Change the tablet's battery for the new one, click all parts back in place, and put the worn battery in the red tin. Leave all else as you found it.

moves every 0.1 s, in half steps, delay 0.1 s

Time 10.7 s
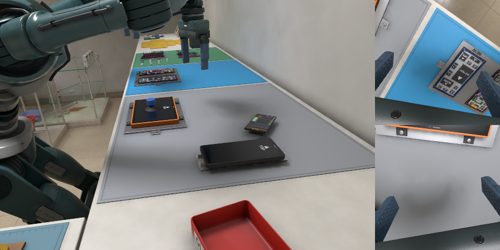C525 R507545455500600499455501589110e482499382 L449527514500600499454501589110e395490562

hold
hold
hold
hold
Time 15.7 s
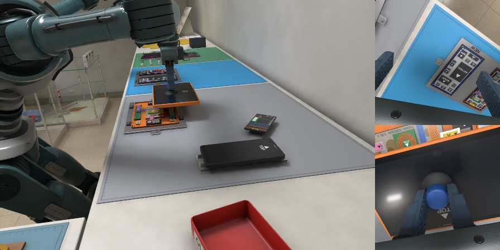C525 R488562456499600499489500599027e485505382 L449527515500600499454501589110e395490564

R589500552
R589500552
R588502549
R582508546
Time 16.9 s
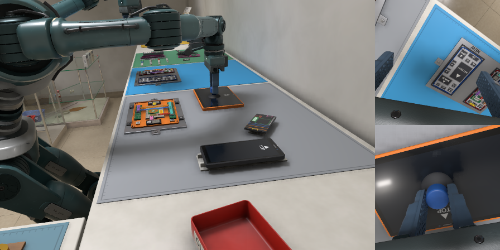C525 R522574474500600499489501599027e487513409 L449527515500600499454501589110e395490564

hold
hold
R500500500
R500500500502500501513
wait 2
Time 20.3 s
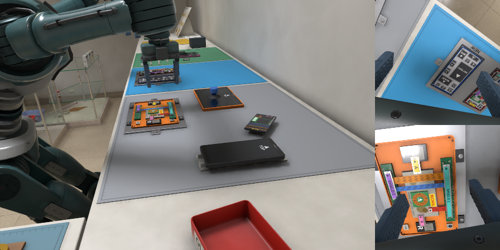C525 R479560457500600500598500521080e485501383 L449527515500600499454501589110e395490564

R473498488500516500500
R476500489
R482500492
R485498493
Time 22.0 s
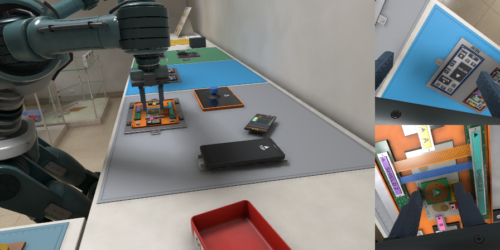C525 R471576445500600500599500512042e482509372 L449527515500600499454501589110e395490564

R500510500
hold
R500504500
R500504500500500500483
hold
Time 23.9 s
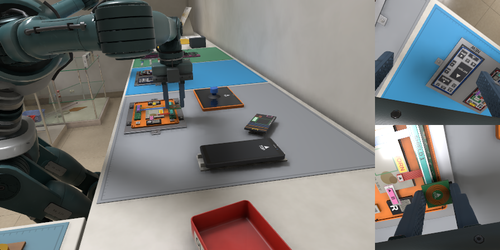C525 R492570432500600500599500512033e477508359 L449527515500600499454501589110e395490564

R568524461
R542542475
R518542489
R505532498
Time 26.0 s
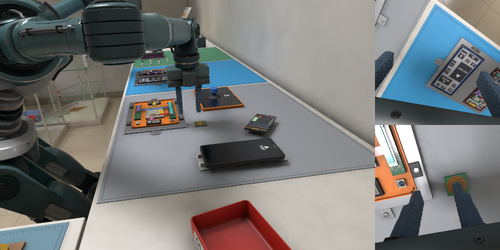C525 R498571425501600500599499512035e474508355 L449527515500600499454501589110e395490564

R400500520
R403504519
R423514515
R446522513
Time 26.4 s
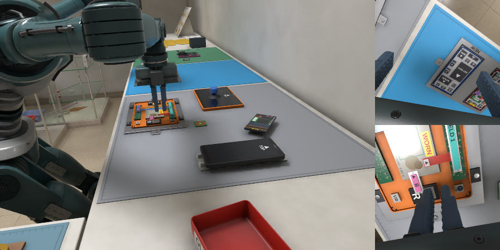C525 R477571430501600500599499512011e474508355 L449527515500600499454501589110e395490564

R473526507
R492522503
R498518499
R500512500
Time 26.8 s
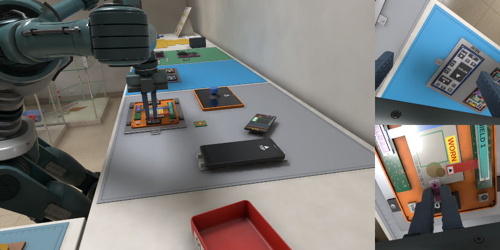C525 R471576431500600500599500512011e475510357 L449527515500600499454501589110e395490564

R502506501
R500504500
R500502500
hold
R500502500500500500489
hold
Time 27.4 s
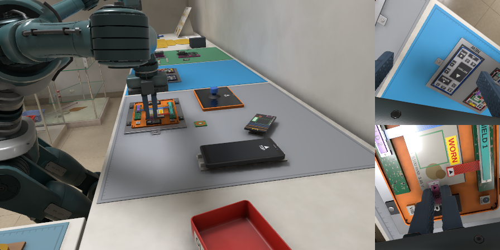C525 R471577431500600500599500512011e475511357 L449527515500600499454501589110e395490564

hold
hold
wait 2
R502494501
R503486499
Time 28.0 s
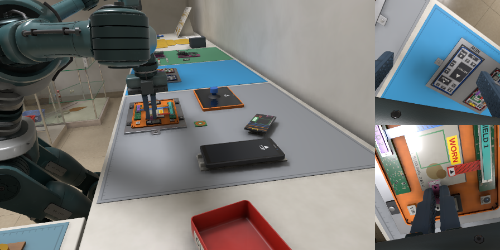C525 R471577431500600500599500512008e475511357 L449527515500600499454501589110e395490564

R505474494
R515466482
R534474459
R556488435
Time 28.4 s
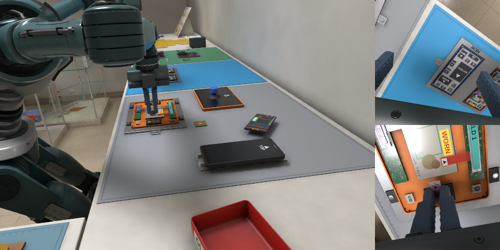C525 R474571429500600500599499512008e474509355 L449527515500600499454501589110e395490564

R566500423e449504439
R564510424
R546526446
R528540469
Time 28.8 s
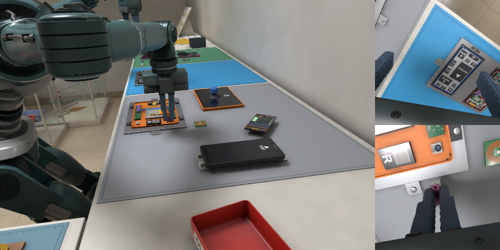C525 R486571414500600500599500512008e463510342 L449527515500600499454501589110e395490564

R512538488
R503528497500500500500
R500518500
R499512502
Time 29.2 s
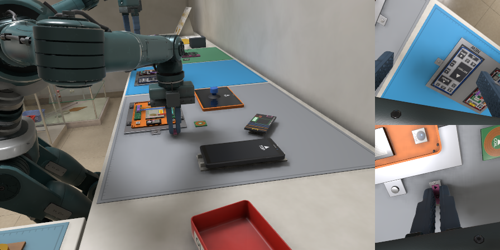C525 R489579409500600500599500512008e461512341 L449527515500600499454501589110e395490564

hold
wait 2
R500500500
R500500500500500500515
hold
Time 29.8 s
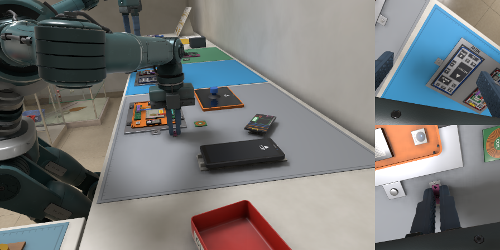C525 R489580410500600500599500512008e462513341 L449527515500600499454501589110e395490564

hold
hold
R500496500
R500480500
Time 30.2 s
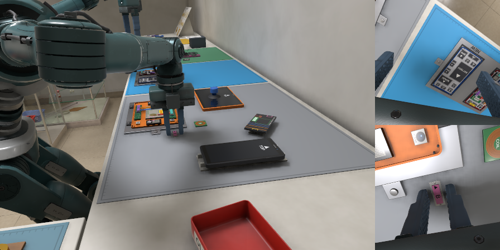C525 R489580410500600500599500512023e462513341 L449527515500600499454501589110e395490564

R498464505
R488458530
R479460556500500500489
R469474576
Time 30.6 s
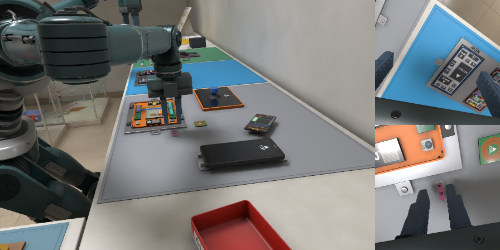C525 R488573414500600500599500512023e463511342 L449527515500600499454501589110e395490564

R466490588e556480570
R465500592e556480579
R465502592e551486585
R465502592
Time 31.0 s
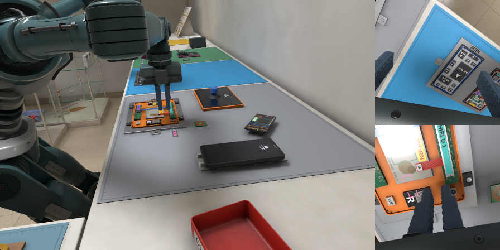C525 R482570431500600500599500512012e475507357 L449527515500600499454501589110e395490564

R465500592
R465500592
R467504586
R474514565
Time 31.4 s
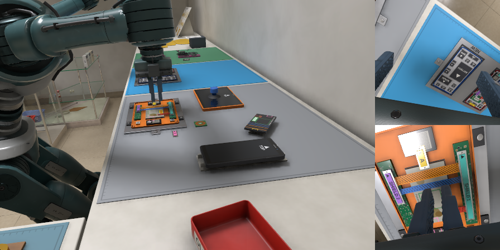C525 R473571454500600500599500512012e484506378 L449527515500600499454501589110e395490564

R483522541
R493524519
R499520506
R500514500
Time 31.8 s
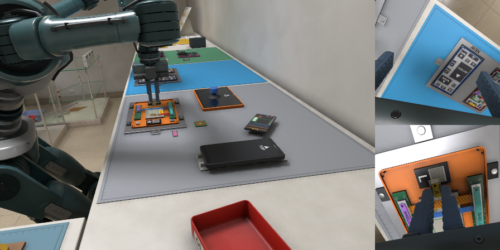C525 R470575462500600500599500512012e487508389 L449527515500600499454501589110e395490564

R500510500
R500508500
Re500492500
hold
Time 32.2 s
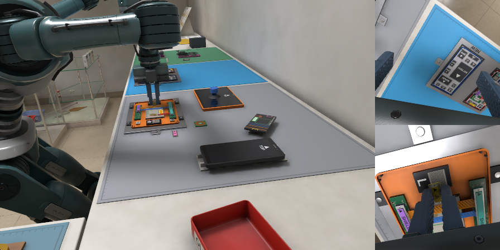C525 R470577462500600500599500512012e487509390 L449527515500600499454501589110e395490564

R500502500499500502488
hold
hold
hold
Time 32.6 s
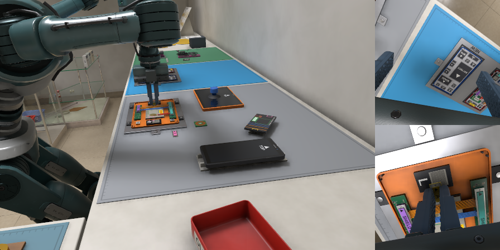C525 R470577462499600500599501512008e487508390 L449527515500600499454501589110e395490564

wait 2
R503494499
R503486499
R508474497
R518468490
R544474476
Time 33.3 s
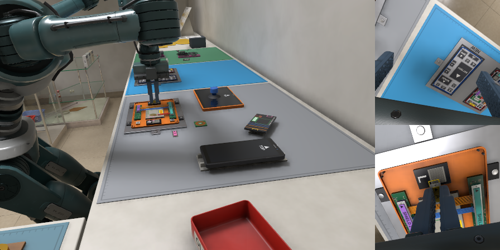C525 R471574462500600500599500512008e487507389 L449527515500600499454501589110e395490564

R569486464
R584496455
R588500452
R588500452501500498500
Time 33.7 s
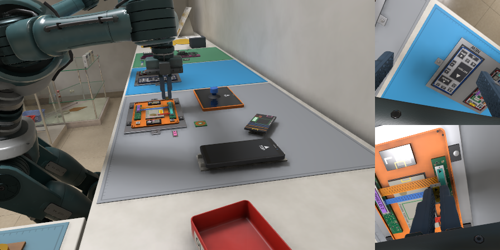C525 R484570454499600500599501512008e485506380 L449527515500600499454501589110e395490564

R589500455
R589500455
R590502453e493496481
R587506454
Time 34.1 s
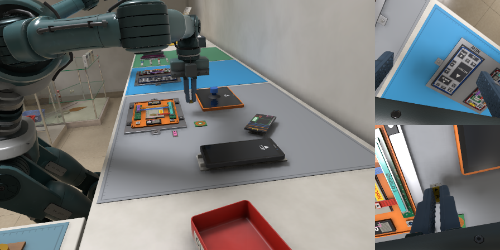C525 R504570443499600500599500512008e482508372 L449527515500600499454501589110e395490564

R581512458
R555528472
R526538486
R509536495
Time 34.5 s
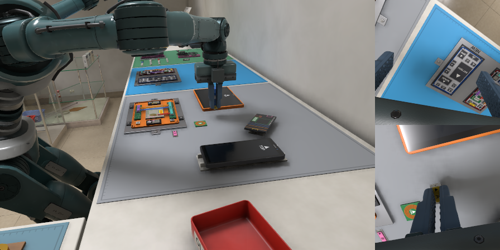C525 R520574434499600500599501512008e482509370 L449527515500600499454501589110e395490564

R502526501
R499516502
R500510500
hold
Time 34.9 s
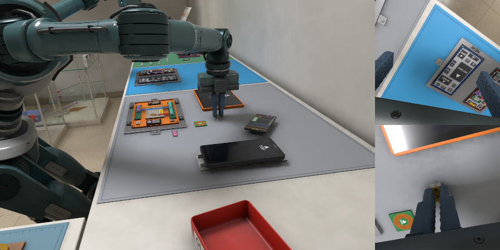C525 R521580433500600500599500512008e482511371 L449527515500600499454501589110e395490564

hold
R500502500500500500515
hold
hold
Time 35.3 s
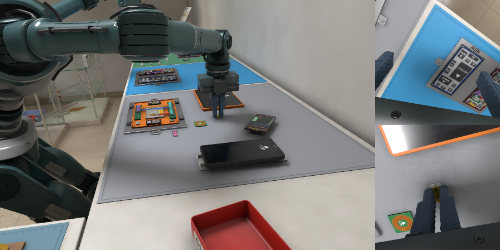C525 R521580433500600500599500512010e482512371 L449527515500600499454501589110e395490564

hold
R500496500
R499478502
R492460503
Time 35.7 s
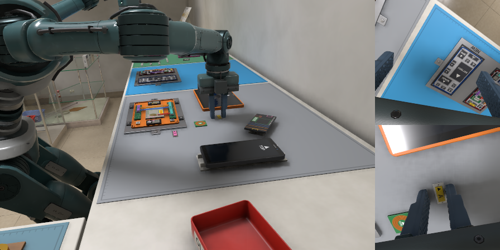C525 R521580433500600500599500512023e482512371 L449527515500600499454501589110e395490564

R463454509
R433460518500500500487
R412476524
R400492527
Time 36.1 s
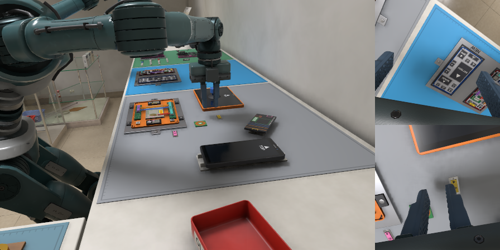C525 R513571436500600500599500512019e481508368 L449527515500600499454501589110e395490564

R395500527e500490504
R394502529
R396502529
R396500530499500502500
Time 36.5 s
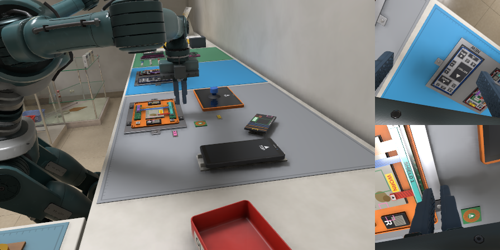C525 R491570442501600500599499512010e481507368 L449527515500600499454501589110e395490564

R397500528
R400502527
R412508524
R433514518
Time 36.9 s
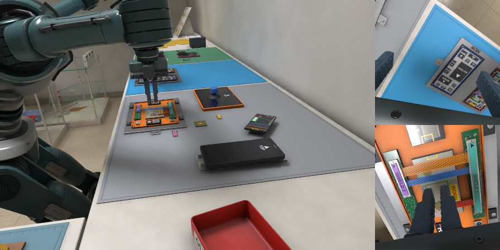C525 R468570449500600500599500512010e484506376 L449527515500600499454501589110e395490564

R460520510
R484522506
R497518503
R500512500
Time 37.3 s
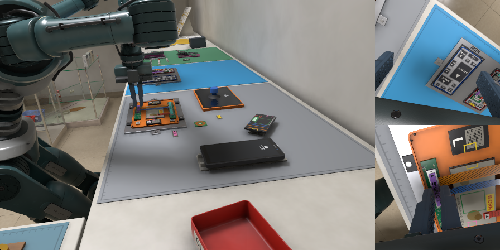C525 R458574452500600500599500512010e486508383 L449527515500600499454501589110e395490564

R501508498
R501506498
hold
R500506500500500500490
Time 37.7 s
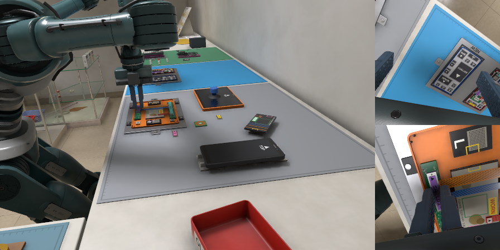C525 R458576452500600500599500512010e486509383 L449527515500600499454501589110e395490564

hold
R503506499
hold
hold
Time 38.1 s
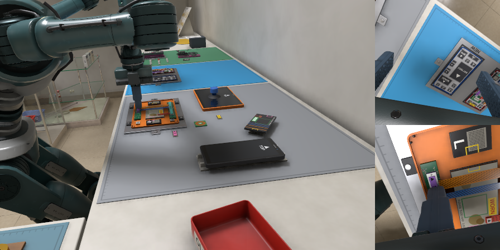C525 R458576452500600501599500512000e486509383 L449527515500600499454501589110e395490564

hold
R501502498
R501500498497500501521
R501498498
R500498500500500500500
hold
R500500500
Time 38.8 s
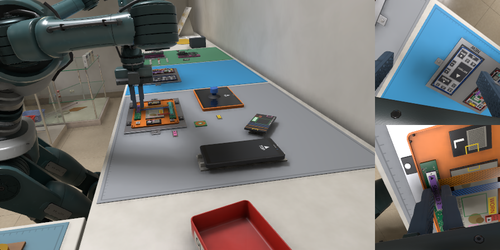C525 R458575452500600500599500512017e486509383 L449527515500600499454501589110e395490564

hold
hold
R500502500
R500504500
R500504500
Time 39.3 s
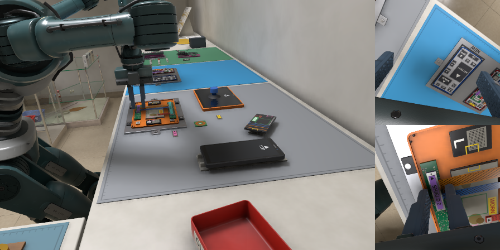C525 R458576452500600500599500512021e486509383 L449527515500600499454501589110e395490564

hold
hold
R500500500500500500479
hold
hold
